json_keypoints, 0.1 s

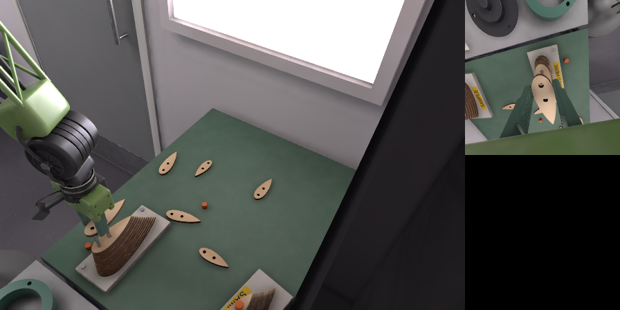R 601 -176 172, 0 0 -100, -78 62 0, 35. Camera 816 -636 827, 11 71 -70, 99 -11 4
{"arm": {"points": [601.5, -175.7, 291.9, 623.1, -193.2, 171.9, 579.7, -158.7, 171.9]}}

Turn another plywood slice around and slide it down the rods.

{"arm": {"points": [601.1, -175.3, 285.0, 621.8, -191.9, 165.0, 580.5, -159.2, 164.9]}}
